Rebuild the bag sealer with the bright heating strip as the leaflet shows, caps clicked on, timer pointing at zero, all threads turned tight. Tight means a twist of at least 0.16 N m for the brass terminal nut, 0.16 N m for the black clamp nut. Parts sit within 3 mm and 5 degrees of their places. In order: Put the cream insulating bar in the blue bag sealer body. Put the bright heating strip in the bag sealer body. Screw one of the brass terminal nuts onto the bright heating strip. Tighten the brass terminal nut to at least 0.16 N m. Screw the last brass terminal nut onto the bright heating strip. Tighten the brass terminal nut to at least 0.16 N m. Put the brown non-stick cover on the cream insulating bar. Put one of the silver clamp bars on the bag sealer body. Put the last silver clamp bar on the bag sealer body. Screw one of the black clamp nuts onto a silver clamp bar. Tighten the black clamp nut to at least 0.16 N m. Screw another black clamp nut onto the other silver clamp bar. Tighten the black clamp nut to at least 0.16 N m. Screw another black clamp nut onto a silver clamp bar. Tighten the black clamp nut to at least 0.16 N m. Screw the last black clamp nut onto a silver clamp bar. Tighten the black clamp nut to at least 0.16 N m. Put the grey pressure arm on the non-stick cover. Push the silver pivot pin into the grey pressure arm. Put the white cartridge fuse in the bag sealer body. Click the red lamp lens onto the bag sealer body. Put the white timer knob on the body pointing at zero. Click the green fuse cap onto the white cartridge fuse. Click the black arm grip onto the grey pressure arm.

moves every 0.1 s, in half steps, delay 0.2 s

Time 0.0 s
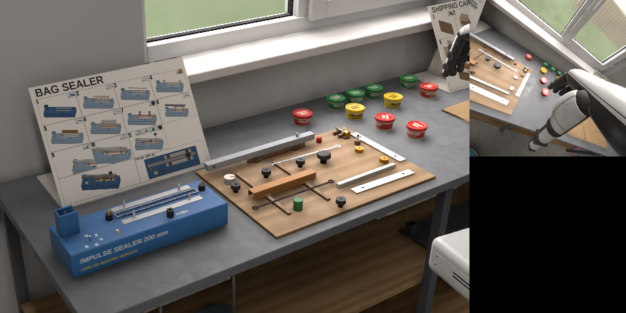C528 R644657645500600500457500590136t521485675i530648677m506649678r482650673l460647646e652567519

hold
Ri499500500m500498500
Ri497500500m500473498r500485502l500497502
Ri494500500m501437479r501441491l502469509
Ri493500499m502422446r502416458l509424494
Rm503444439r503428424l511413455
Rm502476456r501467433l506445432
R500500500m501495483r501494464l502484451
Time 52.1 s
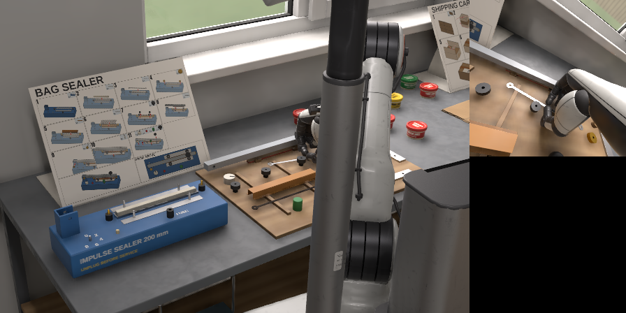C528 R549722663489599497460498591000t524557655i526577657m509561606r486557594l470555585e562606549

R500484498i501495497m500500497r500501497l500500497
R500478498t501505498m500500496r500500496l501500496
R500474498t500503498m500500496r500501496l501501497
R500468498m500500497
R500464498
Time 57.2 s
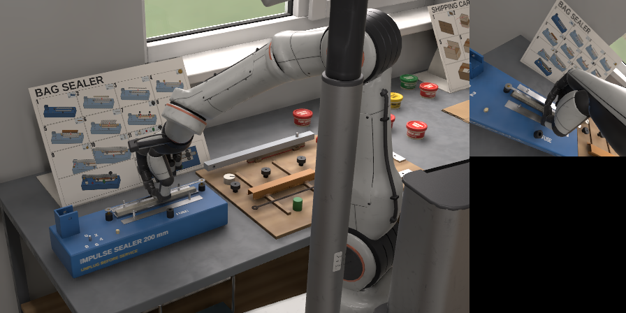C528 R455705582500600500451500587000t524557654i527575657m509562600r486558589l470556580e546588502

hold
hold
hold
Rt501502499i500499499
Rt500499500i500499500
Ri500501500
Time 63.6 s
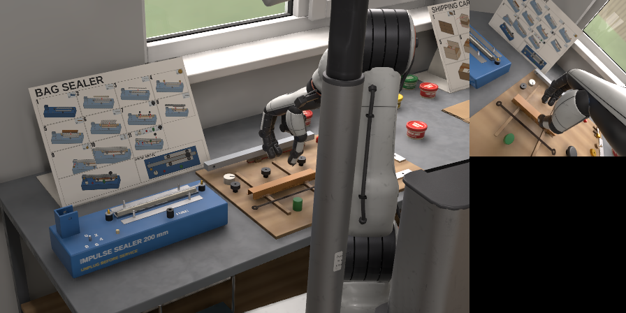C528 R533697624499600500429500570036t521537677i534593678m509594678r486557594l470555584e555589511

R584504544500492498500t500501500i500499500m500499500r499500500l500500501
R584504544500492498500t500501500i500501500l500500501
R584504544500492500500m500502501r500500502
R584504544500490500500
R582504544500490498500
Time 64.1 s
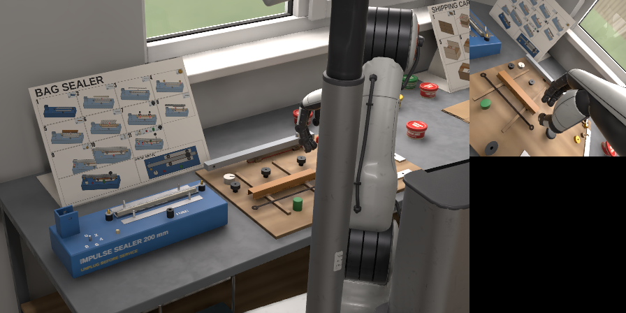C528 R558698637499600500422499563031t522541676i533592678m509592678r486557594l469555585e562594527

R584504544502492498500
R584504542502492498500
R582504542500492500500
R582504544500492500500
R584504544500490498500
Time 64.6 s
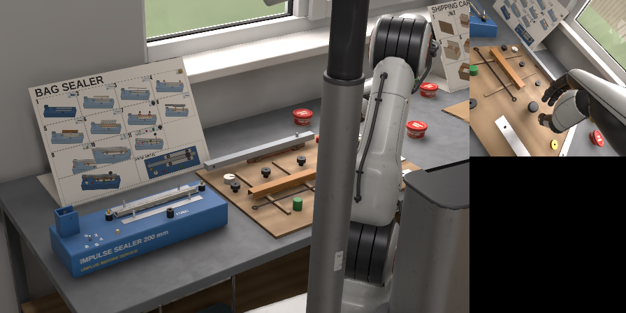C528 R579699648499600500417499556031t522541676i533592678m509593678r486557594l470555585e573604543

R580506542502490498500
R570522537502492498500
R555536527
R531540515500498498500
R508534504
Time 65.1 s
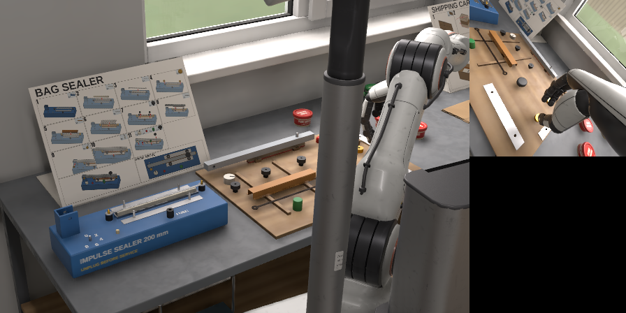C528 R600706659499600499413500550031t522541676i533592678m509593678r486557594l470555585e585620557

R498520498
hold
R498496498502500500500
hold
R498500498
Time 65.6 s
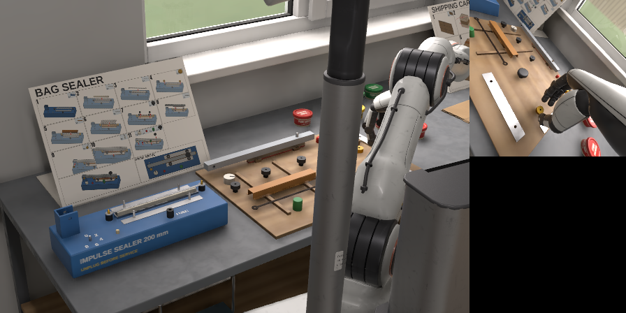C528 R600710660499600500413500549031t522541676i533592678m509593678r486557594l470555585e587622558

R498514498
R496528496
R498532496
R498526498
R498514498
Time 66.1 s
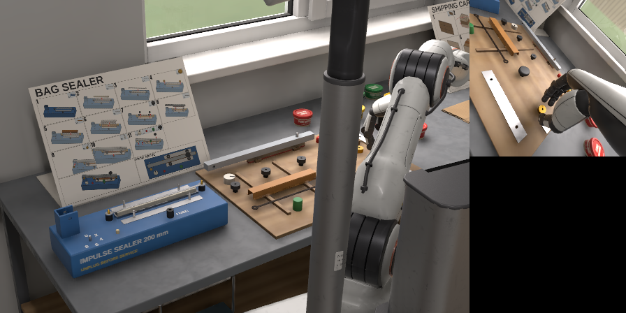C528 R600716660499600500413500549031t522541676i533592678m509593678r486557594l470555585e587623559

hold
hold
R500496498t500502500i500497500m500497500
Rt500505500i500495500m500495500
Ri500495500m500495500
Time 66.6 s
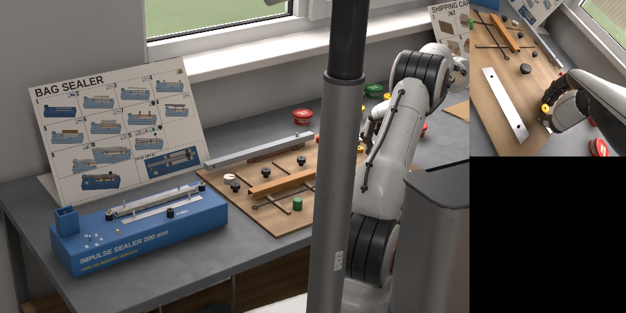C528 R600717660500600500413500549029t522541676i533591678m509591678r486557594l470555585e587624560

Rt500504500i500495500m500495500
Rt500503500i500495500m500495500
Rt500503500i500495500m500495500
Rt500499500i500500499m500495500
Rt500503499i500498499m500499499r500500499
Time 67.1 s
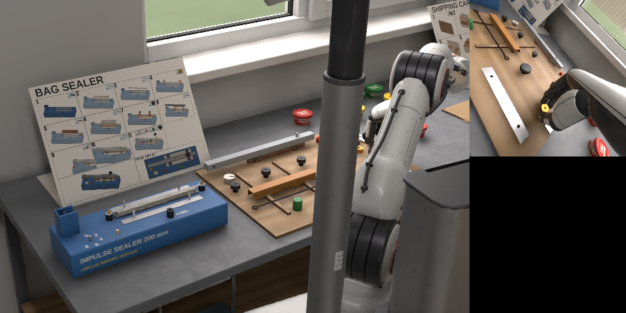C528 R600717660499600500413500549018t522545677i534585679m509584678r486557594l470555585e587624560

Rt500509498i499495499m500497498r500500497l501500497
Rt501515496i499493498m500496497r500500496l501501496
R500496498t501511497i499494498m500496498r500500496
R500480498i499494498m500495498r500500496l501501496
R498462498r500500496
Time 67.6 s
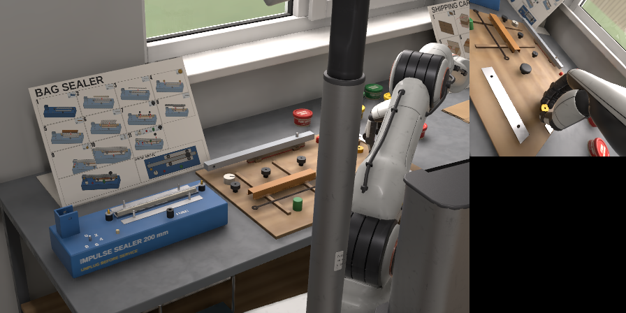C528 R600717660500600500413500549016t521547676i534584678m509583678r486557590l470556581e587624560

R498454498t501511497i499493498r500500496l501501497
R498460498t501510497r500501496l500501497
R500476498r500501496l500501497
Rr499501496l500501497
hold
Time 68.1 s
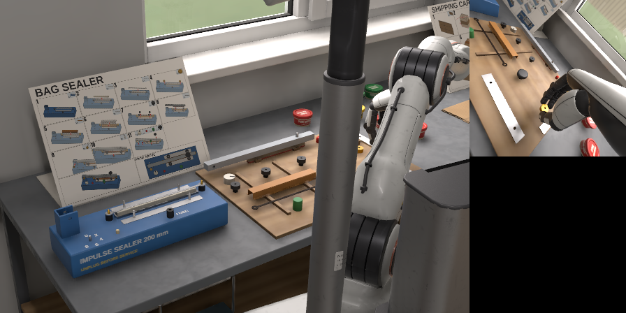C528 R600708660500600500413500549016t521547676i534584678m509583678r486558584l470558576e586621558

Rr499501497l500501497
hold
hold
R496496496r500502499
hold
R496496496
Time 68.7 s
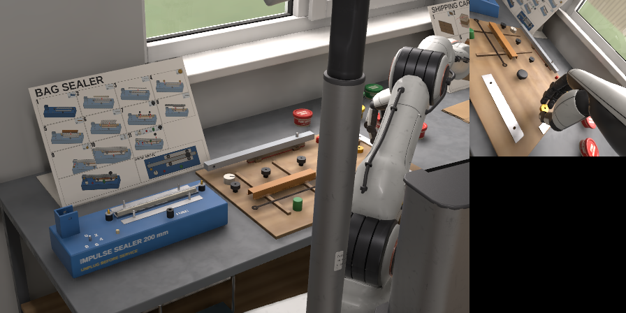C528 R600708660500600500413500549016t521547676i534584678m509583678r486559580l469559573e586621558

hold
hold
hold
R479492487500492500500
R457486476500484500500
R434478465502476500500t502511497r499501499
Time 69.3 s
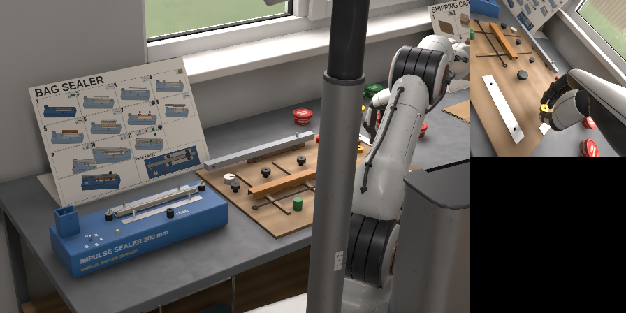C528 R599708659500600500413500549016t521547676i534584678m509583678r486560580l469559572e585620557

R426476460500470500500t502513497i498492498
R424476460498466500500t503514496m499494498
R428480461498468500500t502515496i498491497
R424482460498474502500
R420484458498478502500
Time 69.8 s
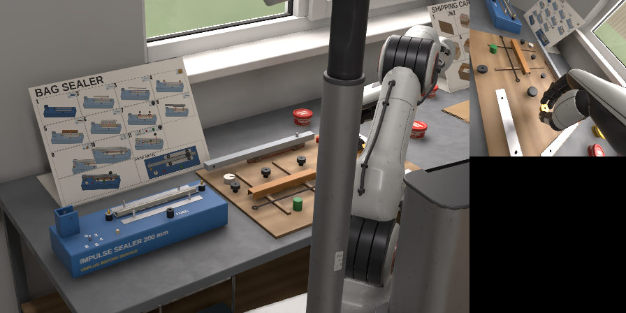C528 R580703649500600501403500523015t522547676i534584678m508583678r485561579l469559572e577612553

R424486460498478500500
R428490461498474500500
R424490460498470502500
R418490456498466502500
R410490452498464500500
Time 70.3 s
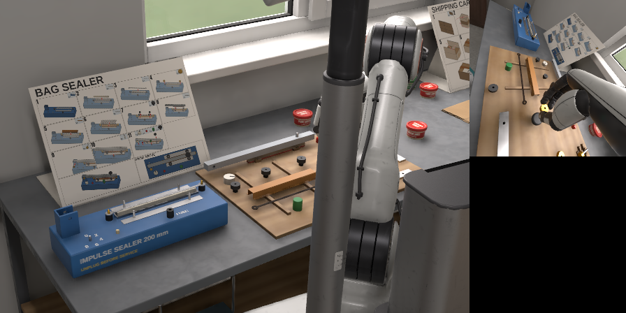C528 R561700640500600501400500502015t522547676i534584678m508582678r485561579l469559572e568606548

R405488449498464500500
R403488449496464502500
R403488449496464502500
R403490451498464502500
R403488449498464500500
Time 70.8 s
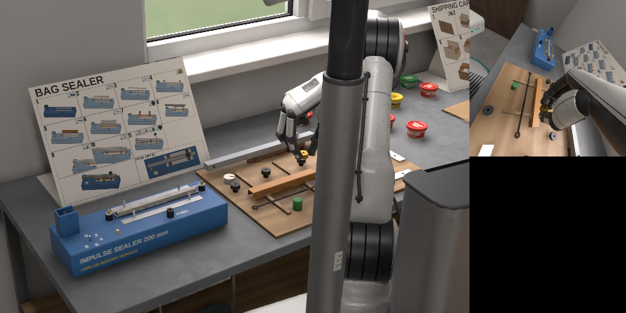C528 R534697626500600501406500466015t522547676i534584678m508582678r485561579l469559572e557602544

R403488449498464500500
R403488449498464502500
R405490451498464502500
R403490451498464502500
R405490451498466502500
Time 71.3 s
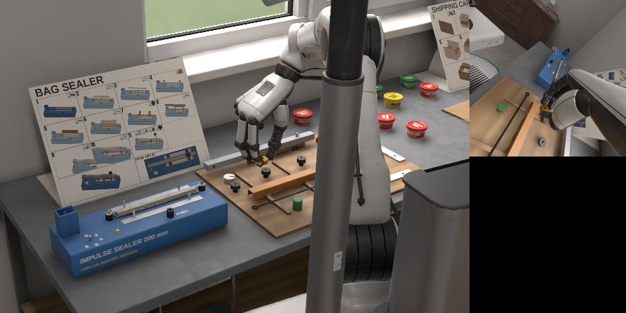C528 R511695614500600501421500439015t522547676i534584678m508582678r485561579l469559572e547600540

R405490449498466502500
R412490452498464500500
R422494458498468500500
R445508471498480502500
R471520481498490502500
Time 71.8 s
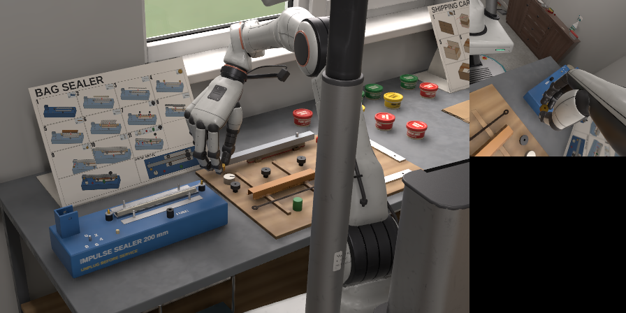C528 R483693600501600500448500415015t522547676i534584678m508582678r485561579l469559572e536602540

R490514492
hold
R502498500
hold
hold
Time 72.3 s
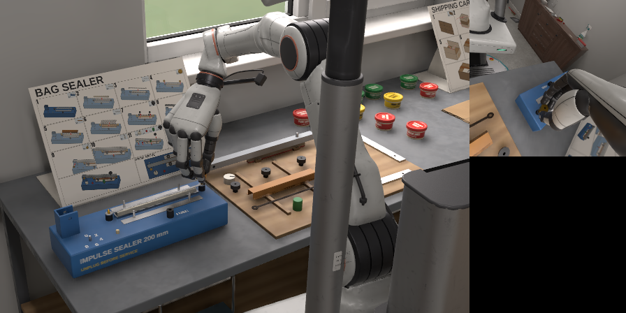C528 R479696598500600499452500412015t522547676i534584678m508582678r485561579l469559572e533603541

Rt501515496i498490497m500496498
hold
R504498500
hold
hold
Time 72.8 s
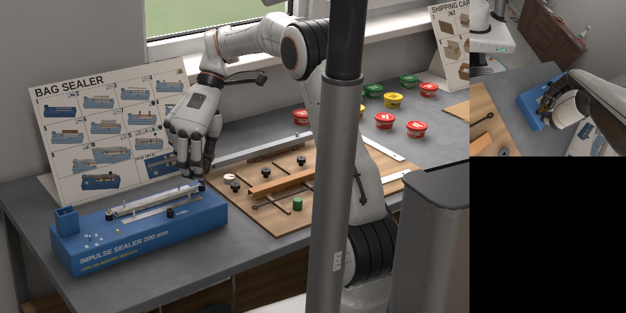C528 R479696598500600499451499413015t521547676i534584678m508583678r485561579l469559572e533603541

hold
R502502500
R504504500
R504506498
R502506498
R502506498
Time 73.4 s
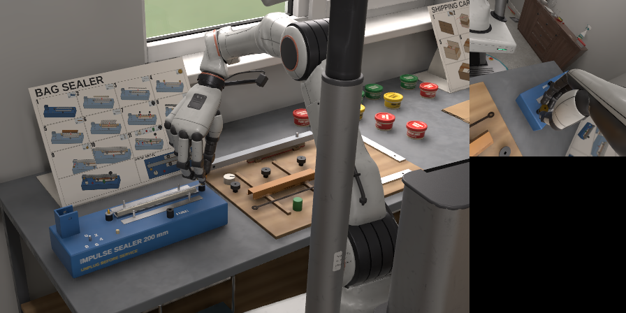C528 R480697598500600499451499413015t521547676i534584678m508583678r485561579l469559572e533603541

R502504498
hold
R502500500
hold
hold
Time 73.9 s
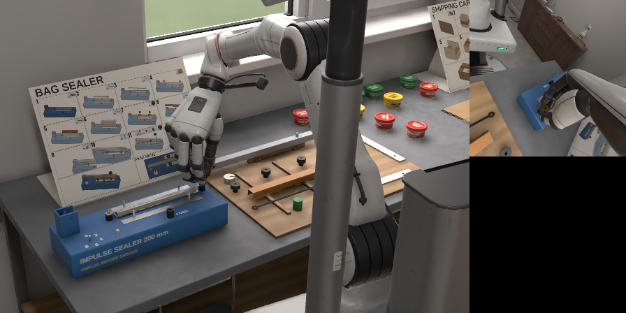C528 R480698598500600499451499413015t521547676i534584678m508583678r485561579l469559572e533603541

R502500498
R502504498502508500500
R502504500502544500500
R504500500500582500500
R506498500500602502500t504514496
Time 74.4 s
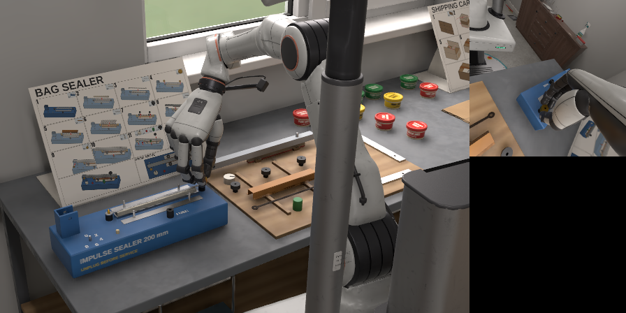C528 R479699598501600500440500420015t520547676i534583678m508583678r485561579l469559572e535601539

R504498498502604502500
R504498498504604502500
R504498496504600502500
R504498496504588502500
R504498496504580502500
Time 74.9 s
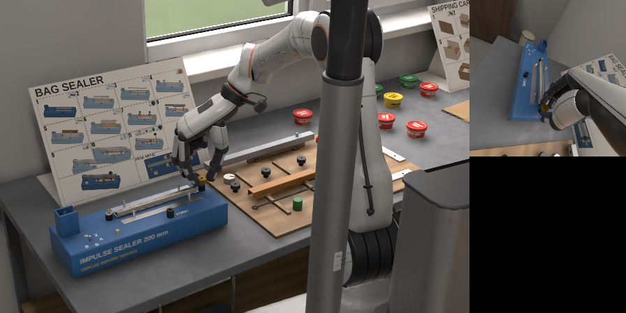C528 R480699598501600498400501501015t520547676i534583678m508584678r485561579l469559572e546591518

R504498496504566502500
R502498496504556500500
R502500496504548498500
R502500496504542500500
R502500496502538500500t505514496i498489496
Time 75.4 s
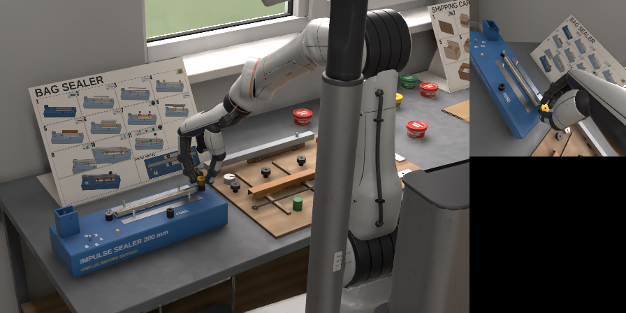C528 R480699598500600499419501558015t520547676i534584678m508584678r485561579l469559572e551588502

R502500496502536498500
R502500496502532498500
R502500496500530500500
R502500498500530500500
R502500496500530498500
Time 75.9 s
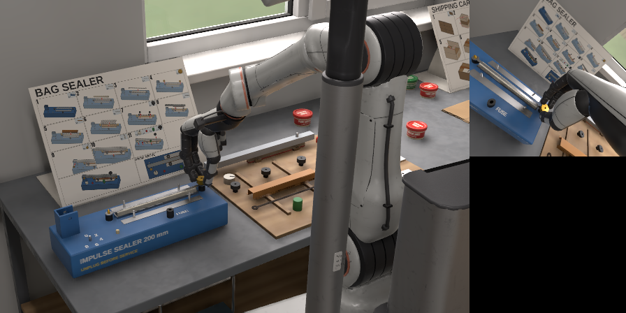C528 R480699598500600499442501581015t521547676i534583678m508584678r485561579l469559572e553588498

R502500496500532498500
R500500496500534498500
R502500498500538498500
R502500498500546498500
R502500498502554498500
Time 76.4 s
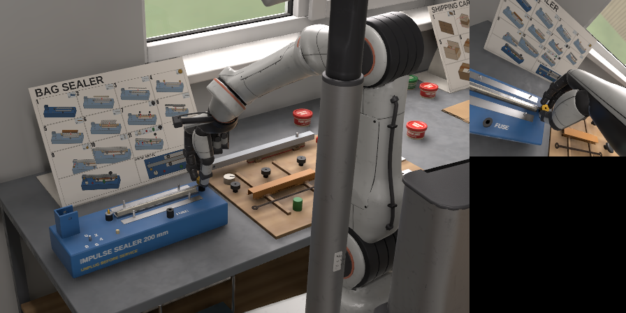C528 R480699598500600499470501595014t522549676i534583678m508585678r485561579l469559572e553588498

R502500498502562498500
R500500498500574498500
R500500500500588498500
R500500500500596498500
R500500500500600498500
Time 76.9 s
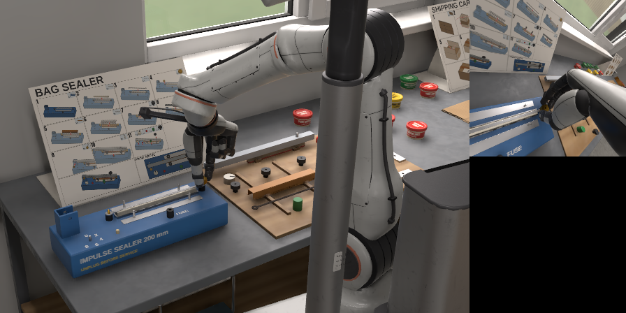C528 R480699598499600500542500591014t523549676i534583678m508584678r485561579l469559572e544589505

R500500500498602498500
R500500502498606498500
R500500502496604498500t502512497m500494498
R500500502496606498500
R502500500498606500500
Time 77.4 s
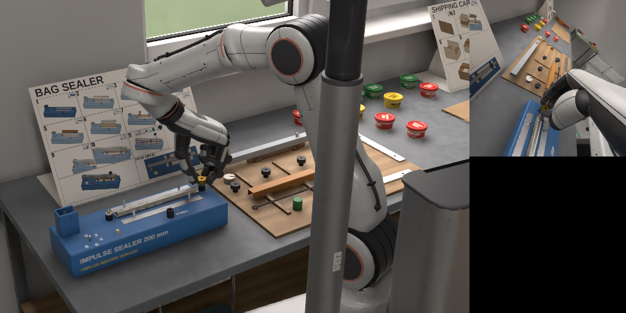C528 R479699598500600500599500516014t522549676i534583678m508584678r485561579l469559572e523598522

R502500500498604500500
R502500500498606500500
R502500500498602502500
R502500500498602502500
R502500502498606502500
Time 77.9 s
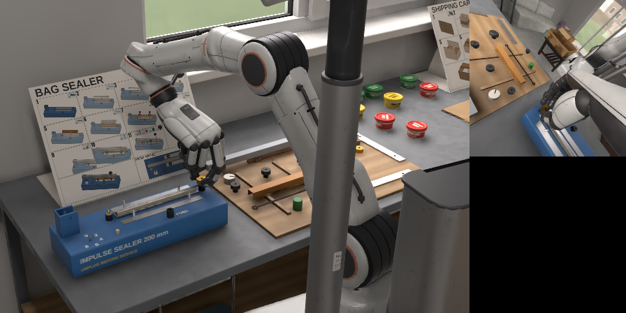C528 R479699599500600501568500427014t522549676i534583678m508584678r485561579l469559572e516610540

R504500500498602502500
R504498500498596504500t502510497i498491497
R502498500500564504500t501504499i499497499m500498499
R502498500500528504500t501500500i500501500m500501500l500500501
Rt500499500i500501500m500501500l500500501
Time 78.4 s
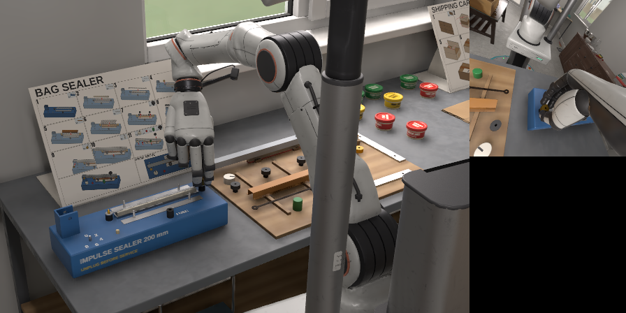C528 R480699599502600500499500400014t522548676i534583678m508584678r485561579l469559572e525610546

Rt500498500i500502500m500502500l501500500
Rt500498500i500502500m500502500l501500500
Rt500496500i500503500m500504500
Rt500498500i500503500
Rm500502500
Ri500502500r500498506l501497504
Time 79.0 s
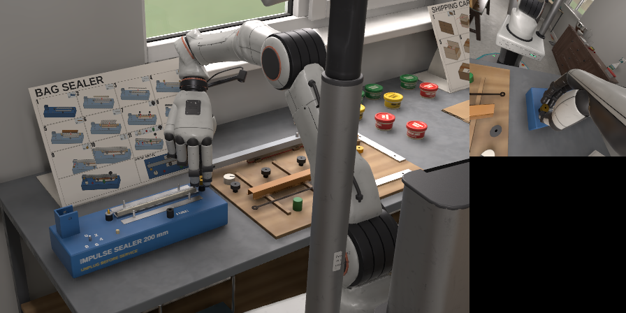C528 R479699599500600500497500400024t522544676i534588678m508590678r485561579l469559572e525609546

Rr501498505l501496505
Rt499499500i499501500r501497510l500498508
Rl500499505
Rr500500505l501500503
Rr500500503l501500502
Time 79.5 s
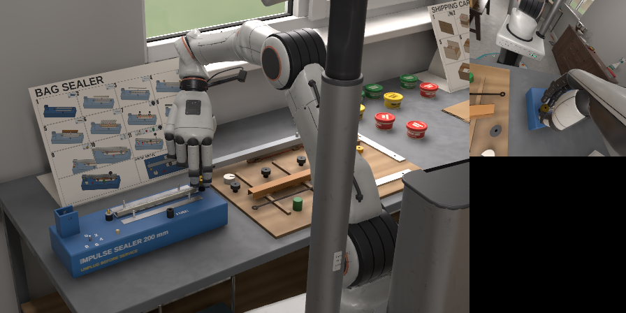C528 R479699599500600500497500400025t521543676i534590678m508590678r486557589l469556580e525609546

R502498498500498500500r500500503l501500502
R502498498500468500500l501500503
R500496498500428500500r500500502
R498498498500404500500
R498500498500396498500l500500501
R498498498502396498500
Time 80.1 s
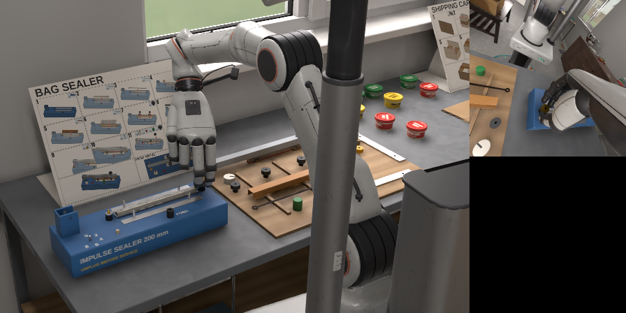C528 R479699599499600500532500405025t521543676i533590678m508590678r486557593l470555584e520611545

R500498498502396498500
R502498496502396496500
R500498498502396496500
R500496498502394498500
R502496496502394500500
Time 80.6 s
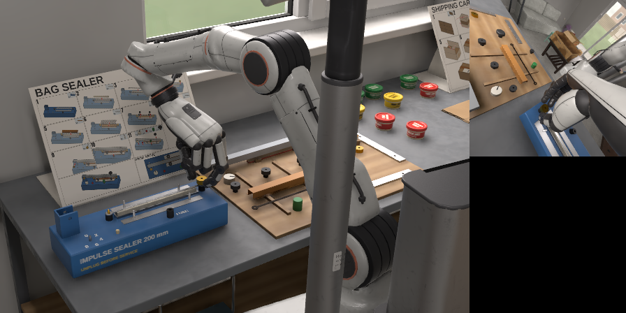C528 R479699598499600499598501483025t521543676i533590678m508590678r486557594l470555585e517604531

R502496496502394500500
R502496496502394500500
R502496498502396500500
R504496496502398500500
R504496496502400502500
